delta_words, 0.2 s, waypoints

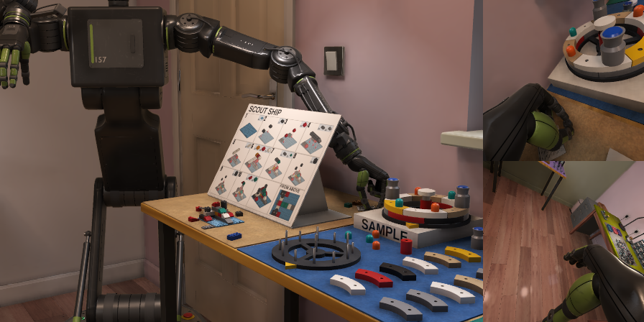R -531 64 1477, 0 100 0, 3 0 -100, 96, tips 15 -12 123, 21 106 124, 4 106 125, -13 107 122, -28 104 102. L 342 398 1564, -3 97 -24, -99 0 14, 3, tips 15 -33 124, 16 -58 125, 6 -44 66, -10 -41 58, -22 -41 53. Base. Camera 416, 0 17 98, 100 1 0

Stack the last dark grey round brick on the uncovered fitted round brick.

R right 0 tipaway 0 L right 2 up 11 near 1 ccw 1 tipleft 2 close 3t501492498i501508498m500500498r500499499l500499499 B500500500
